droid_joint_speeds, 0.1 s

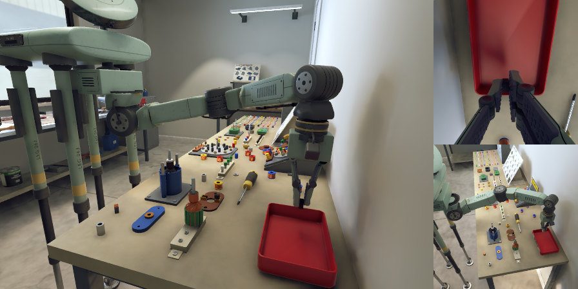R joints -15 102 86 55 82 100 42, 860 -151 82, -2 0 -100, -99 -11 2, 9. Torso joints 618. Base. Camera 872 -671 331, -38 89 -26, 92 39 1

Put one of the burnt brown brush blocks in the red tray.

[0.02, -0.01, 0.02, -0.01, 0.02, -0.02, 0.07, 0.94, 0.000, 0.000, 0.000, 0.00]
